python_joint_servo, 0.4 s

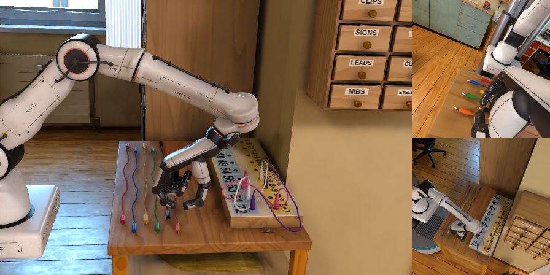R joints 8 35 77 -60 136 135, 538 -134 823, -6 -21 -98, -99 17 2, 3, tips 25 49 155, 25 85 157, 9 62 105, -14 57 94, -31 56 85. Torso joints 332. Base. Camera 454 -1249 1438, 12 93 -35, 99 -11 5
arm.servo_j([0.131, 0.614, 1.341, -1.050, 2.377, 2.362])
arm.gripper.move(0.003)
arm.move_thumb(0.025, 0.049, 0.155)
arm.move_index(0.025, 0.085, 0.157)
arm.move_middle(0.009, 0.062, 0.105)
arm.move_ring(-0.014, 0.057, 0.094)
arm.move_little(-0.031, 0.056, 0.085)
torso.move(0.332)
base.move(0.000, 0.000, 0.000)

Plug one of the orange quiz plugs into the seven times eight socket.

arm.servo_j([0.133, 0.643, 1.341, -1.047, 2.377, 2.357])
arm.move_index(0.025, 0.085, 0.156)
arm.move_middle(0.008, 0.061, 0.105)
arm.move_ring(-0.014, 0.057, 0.093)
arm.move_little(-0.030, 0.056, 0.085)
